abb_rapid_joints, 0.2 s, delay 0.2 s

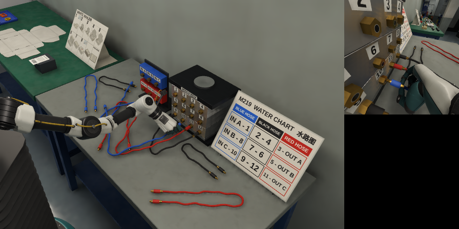R joints 35 43 39 -11 -68 123, 411 -774 884, 37 -34 -86, -68 -74 0, 0, tips 16 35 106, 20 56 109, 6 45 62, -10 43 56, -22 42 50. Torso joints 363. Base. Camera -836 -872 2010, 77 7 -64, 10 -99 1
MoveAbsJ [34.9,42.8,38.9,-11.0,-67.8,123.4], vmax, fine, tool0;
g_MoveTo 0.0;
Set_thumb [15.9,35.2,106.0];
Set_index [19.9,55.5,108.5];
Set_middle [6.4,44.8,62.2];
Set_ring [-10.5,43.0,55.6];
Set_little [-21.7,42.0,50.4];
Set_torso [362.8];
Set_base [0.0,0.0,0.0];

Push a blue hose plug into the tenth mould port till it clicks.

MoveAbsJ [35.7,43.2,40.7,-10.8,-69.5,122.3], vmax, fine, tool0;
Set_thumb [19.2,53.8,95.5];
Set_index [22.2,38.1,96.1];
Set_middle [6.4,44.5,62.7];
Set_ring [-10.7,43.4,55.4];
Set_little [-21.2,41.2,50.5];
Set_base [0.1,-0.1,0.0];
